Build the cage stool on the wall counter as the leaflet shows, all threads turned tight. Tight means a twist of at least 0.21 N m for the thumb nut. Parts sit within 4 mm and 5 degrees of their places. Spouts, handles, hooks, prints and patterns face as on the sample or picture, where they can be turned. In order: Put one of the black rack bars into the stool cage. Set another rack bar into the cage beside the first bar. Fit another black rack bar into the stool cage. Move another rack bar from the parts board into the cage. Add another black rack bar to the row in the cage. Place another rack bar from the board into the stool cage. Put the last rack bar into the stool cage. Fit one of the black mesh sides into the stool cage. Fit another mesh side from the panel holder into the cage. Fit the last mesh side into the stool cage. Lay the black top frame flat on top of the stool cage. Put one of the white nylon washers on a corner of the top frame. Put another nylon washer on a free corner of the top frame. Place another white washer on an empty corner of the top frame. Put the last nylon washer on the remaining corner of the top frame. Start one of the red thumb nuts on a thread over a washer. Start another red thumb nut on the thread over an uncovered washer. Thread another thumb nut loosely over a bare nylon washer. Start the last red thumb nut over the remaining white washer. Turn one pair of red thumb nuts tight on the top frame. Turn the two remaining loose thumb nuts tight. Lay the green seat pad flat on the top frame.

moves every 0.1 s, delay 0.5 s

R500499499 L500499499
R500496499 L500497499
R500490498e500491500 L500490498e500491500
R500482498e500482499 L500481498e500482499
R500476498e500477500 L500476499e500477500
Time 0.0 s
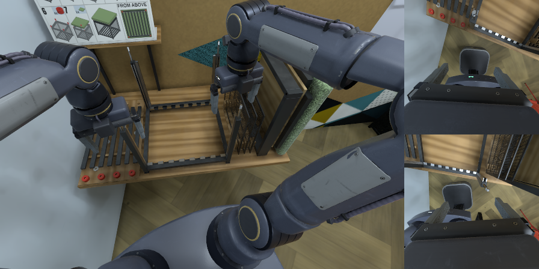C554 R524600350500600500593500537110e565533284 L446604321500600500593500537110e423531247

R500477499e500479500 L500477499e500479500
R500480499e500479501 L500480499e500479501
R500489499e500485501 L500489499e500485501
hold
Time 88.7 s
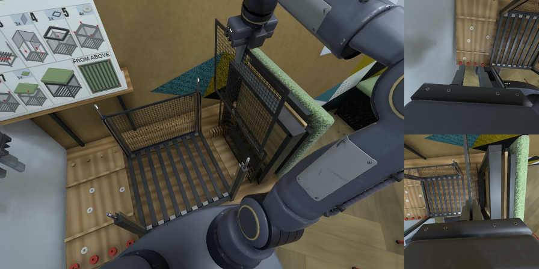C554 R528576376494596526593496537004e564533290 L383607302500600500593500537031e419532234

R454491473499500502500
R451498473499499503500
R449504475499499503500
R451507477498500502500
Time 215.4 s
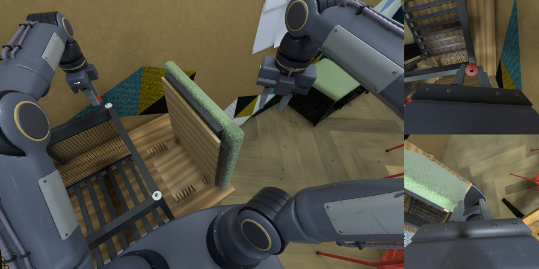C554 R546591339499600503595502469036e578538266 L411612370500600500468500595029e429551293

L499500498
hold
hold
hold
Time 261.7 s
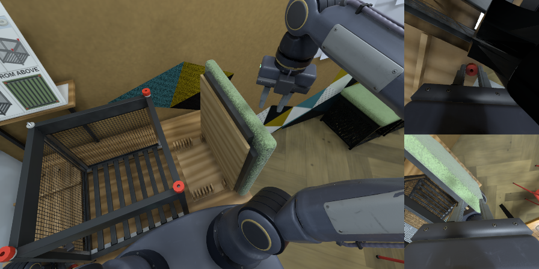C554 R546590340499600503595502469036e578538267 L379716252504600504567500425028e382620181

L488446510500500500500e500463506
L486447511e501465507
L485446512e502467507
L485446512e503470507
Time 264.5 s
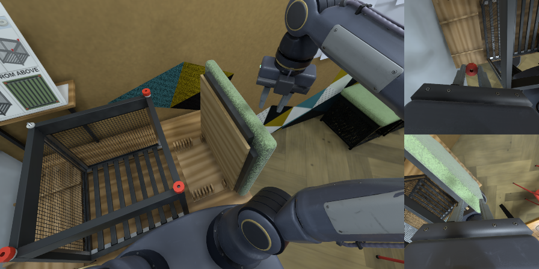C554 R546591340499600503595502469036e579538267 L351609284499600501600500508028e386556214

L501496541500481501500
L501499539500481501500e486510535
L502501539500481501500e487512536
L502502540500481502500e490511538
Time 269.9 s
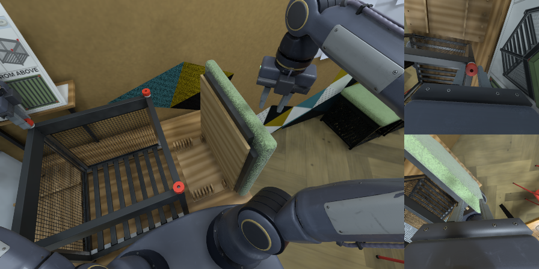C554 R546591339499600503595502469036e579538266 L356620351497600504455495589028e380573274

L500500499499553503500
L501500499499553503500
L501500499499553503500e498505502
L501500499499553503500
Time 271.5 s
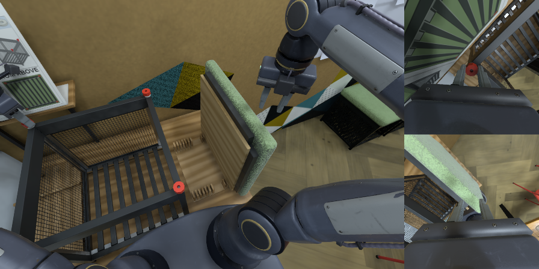C554 R546591339499600503595502469036e579538266 L357620351499600505581504442028e377578274

L501499499500531502500
L501499499500512501500
hold
hold
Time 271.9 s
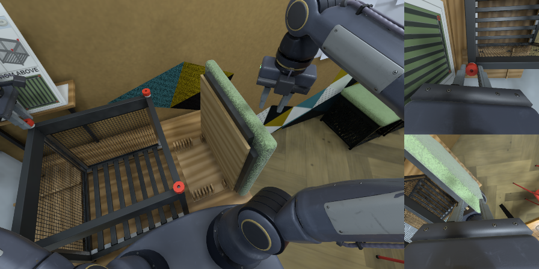C554 R546591339499600503595502469036e579538266 L357620351499600505516505401028e377579274

L501499499500500500510
L501499499500500500509
hold
hold
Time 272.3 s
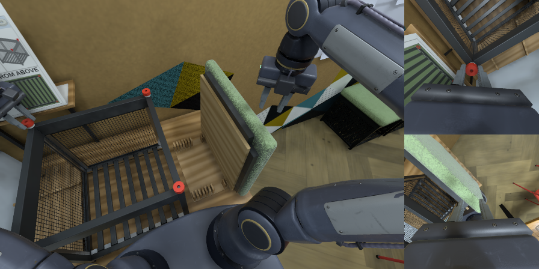C554 R546590339499600503595502469036e579538266 L357620351498600505469504405028e376580274

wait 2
R499500500 L500499499500496500500
R490502504 L500499499501478499500
R479504509500498500500 L501499499501458498500e500499500
R467506515500493500500 L500499499501448497500
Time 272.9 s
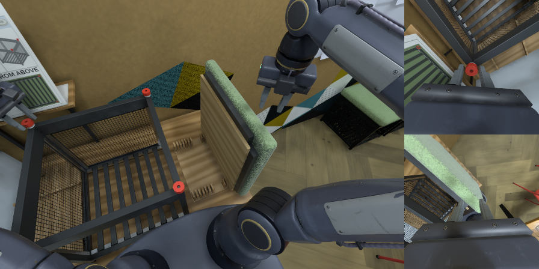C554 R546590339499600503595502469036e579538266 L357620351498600505469504405037e376580274

R459508519500489500500 L500500499501446497500
R455509521500486500500 L501499499501447498500e501497500
R453509521500485500500 L501499499501446498500
R452510521500484500500 L501499499501446497500
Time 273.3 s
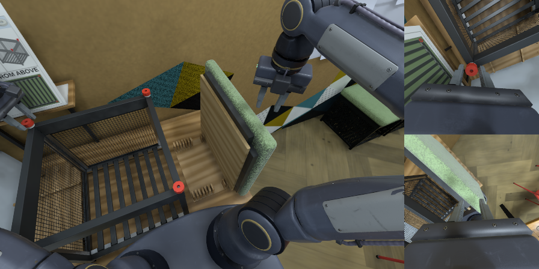C554 R543591341499600503595502469036e578538268 L356620351498600505490505401037e376580274

R453510521500484500500 L501499499501447497500e502498501
R453509522500484500500 L501499498501446497500
R453509522500484500500 L500499498501445497500
R453510522500484500500 L500499499501446497500e502498501
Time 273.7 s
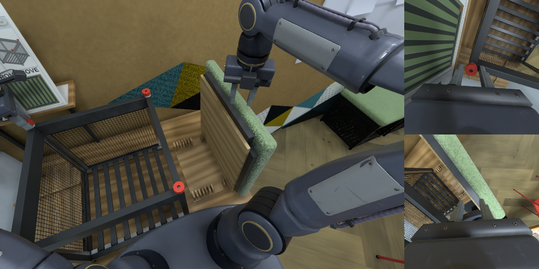C554 R526595350499600502599501486036e570534280 L357620351498600505564505423037e377579274

R452510522500484500500 L501499499501445497500
R454509522500484500500 L501500499501447497500
R453509522501484500500 L502498499501445497500e502498501
R454510522501484500500 L502498499501446497500
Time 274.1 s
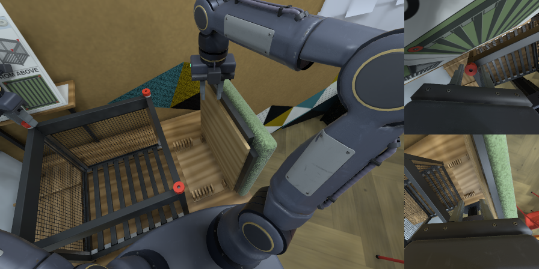C554 R505599359500600501600500509036e555532295 L357620350498600505600502492037e377577273

R453510522500484501500 L501499499501446498500
R453510522500484501500 L501499499501446498500e502498502
R454510522500485500500 L502499499501445497500
R459512519500486500500 L501499499501446497500
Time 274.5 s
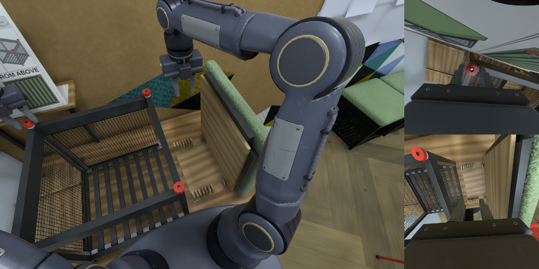C554 R485604369500600500594500533036e539535310 L357620350498600505575498566037e378575273

R464514517500488500500 L501498499501446498500
R474513513500492501500 L502499499501446498500e502498502
R482511508501493501500 L502499499501449497500
R493505504501479501500 L501499499501469498500
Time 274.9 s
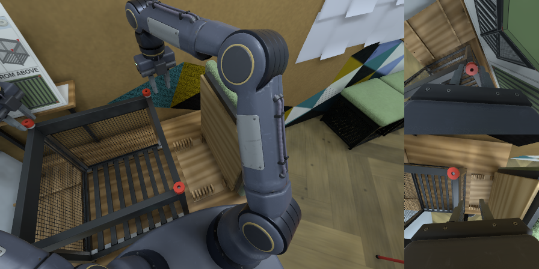C554 R464608379500600500584500555036e522545322 L357620350498600505505495600037e379574273

R499502500500462500500 L502498499501488500500
R502499500500454500500
R502499499500451500500
R502499499500450500500
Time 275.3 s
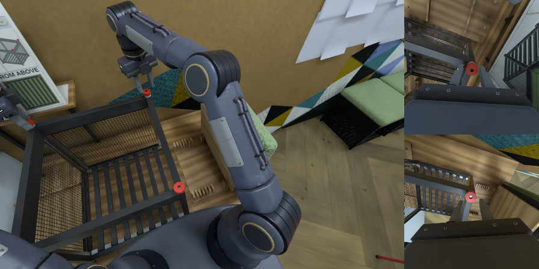C554 R450614386500600499574500567036e506558330 L357620350498600505432495573037e381572273

R502500499500451500500
R501500499500451500500
R501500499500452500500 L501499499
R502499499500452500500
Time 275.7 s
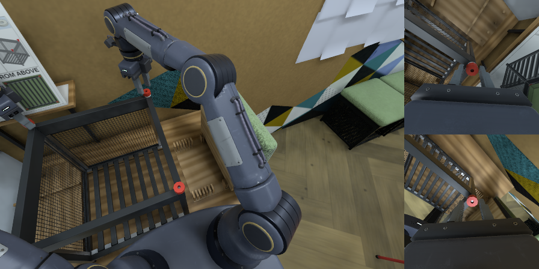C554 R448615387500600500528500596036e505561332 L357620350498600505419495559037e381571273

R502499499500455501500
R502499499500471501500
R502499499500489500500
hold
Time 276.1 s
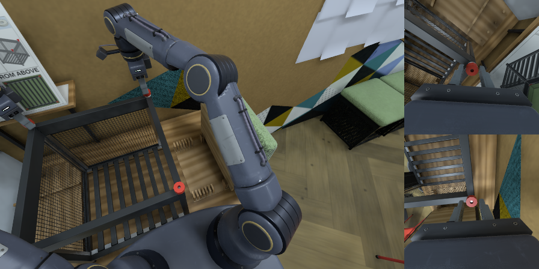C554 R448615387501600500457500590036e506562334 L357620350498600505420495559037e381571272

hold
hold
hold
hold
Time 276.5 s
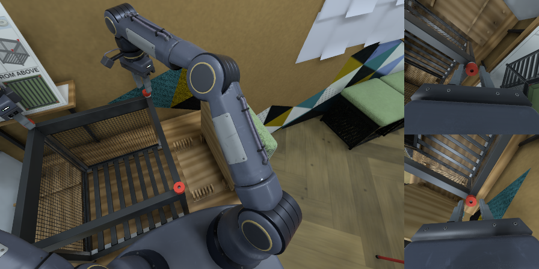C554 R448615387500600500418500557036e508563335 L357620350498600505420495559037e381571272

R503500499 L503499500
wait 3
R503504500
R504510500
R504512500
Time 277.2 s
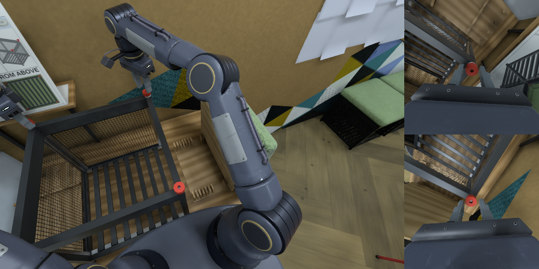C554 R449615387500600500417500556036e508563335 L357620350498600505420495559037e381571273

R502510499
R501506499
hold
hold
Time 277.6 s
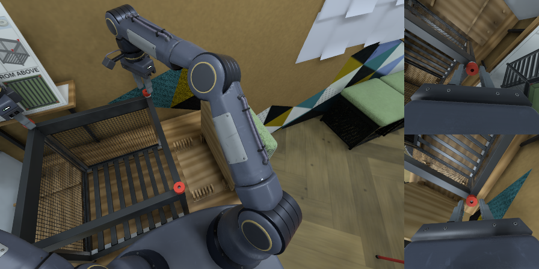C554 R449617387500600500417500556036e508562335 L357620350498600505420495559037e381571273

hold
R502499499500500500488 L501498499500500500488
hold
hold
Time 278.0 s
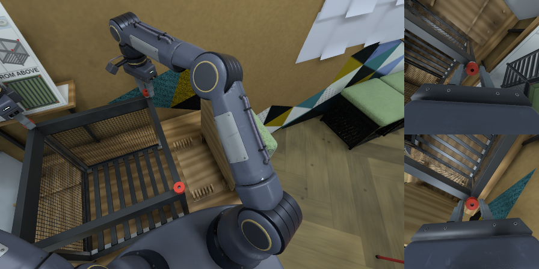C554 R449621387500600500417500556036e509563336 L357620350498600505420495559037e381571273

hold
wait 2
R502499498500513500494 L502499498500512501494
R502499498500535500500 L502499498499533502500
R502499498500551500500 L502499498499548503500e497508503
